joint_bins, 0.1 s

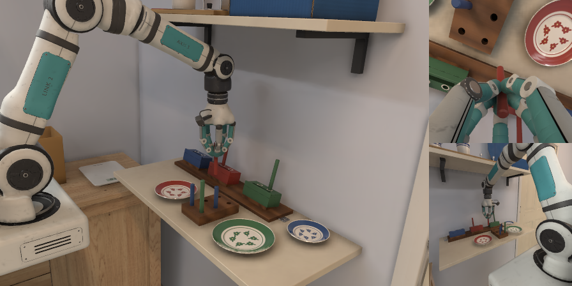R joints 2 17 99 0 63 -61, 589 -16 157, 3 0 -100, 51 86 1, 7, tips 0 -10 147, 12 -4 147, 7 10 147, -7 9 147, -9 -3 147. Torso joints 671. Base. Camera -74 -838 534, 59 74 -32, 79 -61 4

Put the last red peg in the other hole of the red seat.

123 137 115 128 130 124 0 128 128 128 128 128 128 128 128 128 128 128 128 128 128 128 128 128 128 128
